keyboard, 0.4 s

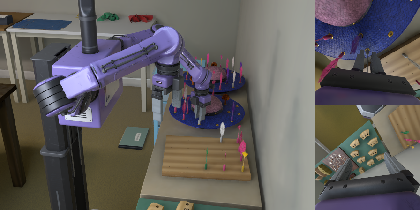R 31 526 1002, 0 100 0, 54 0 84, 94. L 206 873 1593, 0 100 0, 61 0 -79, 22. Base. Camera 965, 0 45 89, 100 0 0

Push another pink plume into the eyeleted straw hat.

L> r14
